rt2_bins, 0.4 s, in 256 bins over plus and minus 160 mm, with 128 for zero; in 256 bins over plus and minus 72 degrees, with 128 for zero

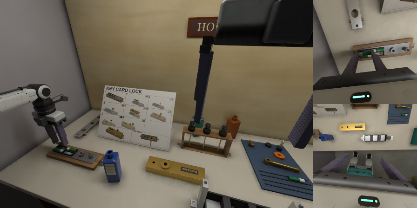R 373 -11 393, 0 0 -100, 0 -100 0, 128. L 394 668 68, 0 0 -100, 16 -99 0, 49. Base. Camera 153 39 521, 80 38 -45, 43 -90 0

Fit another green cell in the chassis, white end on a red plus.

0 128 128 128 128 128 128 0 126 127 119 128 128 127 166 128 128 128
